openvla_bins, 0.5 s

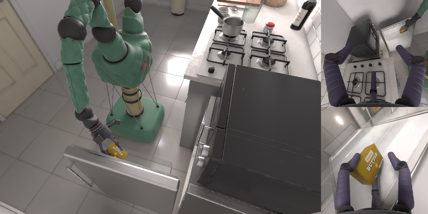R -225 219 901, 53 78 34, 75 -24 -62, 73. L 198 -620 787, -10 97 -24, -99 -8 7, 102. Camera 1613, -1 -62 -79

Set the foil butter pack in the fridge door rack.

120 146 150 136 134 129 86 128 128 128 128 128 128 255
